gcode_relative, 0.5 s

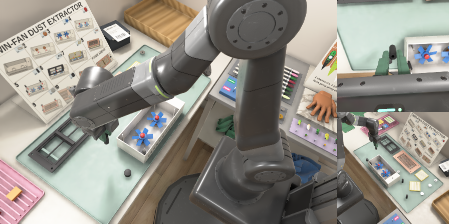R 483 144 152, 0 0 -100, 3 -100 0, 15. Base. Camera 205 380 790, 21 -54 -82, -85 -51 12

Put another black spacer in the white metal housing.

G91 G1 X-16.3 Y-52.7 Z5.2 A0.0 B0.0 C0.0 S0.0
